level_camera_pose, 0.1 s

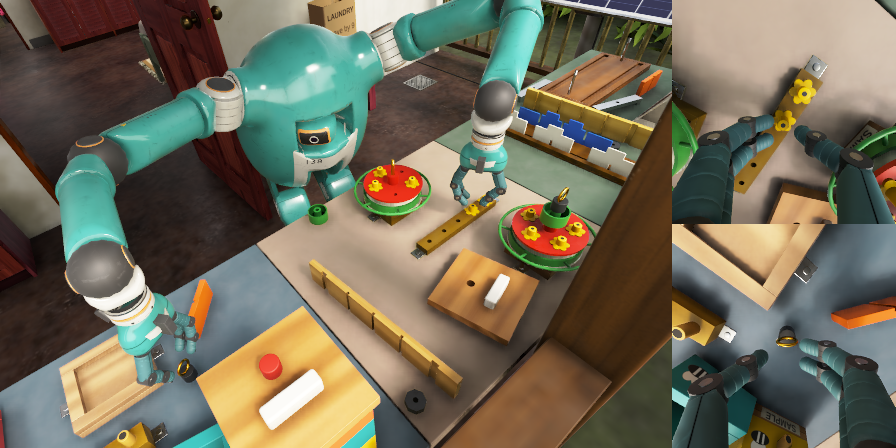R -325 582 297, 1 100 -2, 24 2 97, 34, tips 0 -26 146, 12 25 146, -12 25 146. L 249 598 653, 0 100 1, 91 1 -41, 22, tips 0 20 145, 12 -19 146, -12 -19 147. Base. Camera 654, -7 70 71, 99 10 0
R419646324501600498524502597034t500500500i500500500m500500500 L562650413500600501591501459022t500500500i500500500m500500500 B500500500

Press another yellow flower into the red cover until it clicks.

L562653413500600501592501461022i500500501m500499500
